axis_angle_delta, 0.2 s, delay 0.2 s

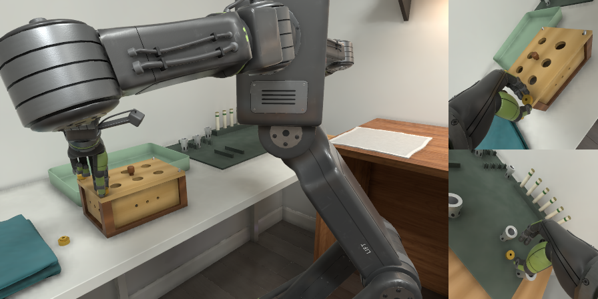R 49 -734 840, 0 0 -100, 98 -20 0, 35, tips 15 22 124, 24 72 125, 6 72 125, -10 40 66, -21 40 59. L 406 170 888, 0 1 -100, -56 83 0, 17, tips 15 -30 124, 24 -63 125, 6 -61 125, -10 -40 63, -21 -40 56. Base. Camera -26 768 1192, 22 -92 -31, -97 -22 -3

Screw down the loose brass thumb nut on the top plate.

right position: 0.0 0.0 0.0; thumb: 0.0 0.0 0.0; index: 0.0 0.0 0.0; ring: 0.0 0.0 0.0; little: 0.0 0.0 0.0
left position: -0.2 -0.1 0.0; rotation: -0.01 0.00 -1.00 31.5; gripper: 0.2; thumb: 0.1 -1.1 -0.3; index: -0.1 0.7 -0.2; middle: 0.0 0.3 -0.1; ring: 0.0 0.0 -0.4; little: 0.0 -0.1 -0.3
base: 0.0 0.0 0.0
